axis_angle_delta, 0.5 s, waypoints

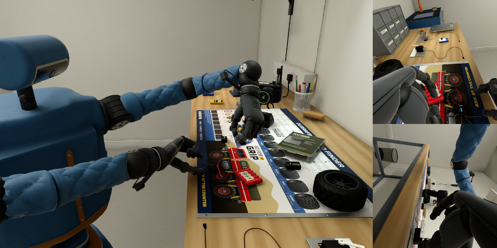R 433 350 944, 53 72 -44, -66 68 33, 30, tips 23 12 125, 26 73 125, 6 44 75, -13 40 66. L 488 454 1000, -25 -33 -91, -92 36 12, 4, tips 17 -32 107, 25 -61 109, 6 -44 75, -13 -40 67. Camera 907 -132 1333, -69 63 -37, 68 73 -3

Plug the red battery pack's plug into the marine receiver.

right position: -1.6 -2.0 3.3; rotation: 0.37 0.93 -0.06 0.5; gripper: 2.3; thumb: -0.6 0.7 -0.1; index: 0.0 0.1 0.0; middle: 0.0 0.0 -0.1; ring: 0.0 0.0 0.0
left position: -0.3 0.5 0.8; thumb: 0.0 0.0 0.0; index: 0.0 0.0 0.0; middle: 0.0 0.0 -0.1; ring: 0.0 0.0 0.0
